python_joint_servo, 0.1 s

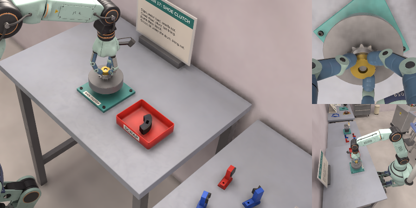R joints -7 14 87 -1 68 144, 489 61 116, 0 1 -100, -73 -69 0, 23, tips 0 -19 145, 16 4 144, -15 17 146. Torso joints 145. Base. Camera 37 -1048 1155, 37 60 -71, 88 -46 6
arm.servo_j([-0.126, 0.244, 1.515, -0.021, 1.185, 2.514])
arm.gripper.move(0.023)
arm.move_thumb(0.000, -0.019, 0.145)
arm.move_index(0.016, 0.004, 0.144)
arm.move_middle(-0.015, 0.017, 0.146)
torso.move(0.145)
base.move(0.000, 0.000, 0.000)

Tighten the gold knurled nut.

arm.servo_j([-0.132, 0.232, 1.533, -0.026, 1.173, 2.547])
arm.gripper.move(0.036)
arm.move_thumb(0.002, 0.016, 0.120)
arm.move_index(-0.031, 0.000, 0.105)
arm.move_middle(0.019, -0.026, 0.101)
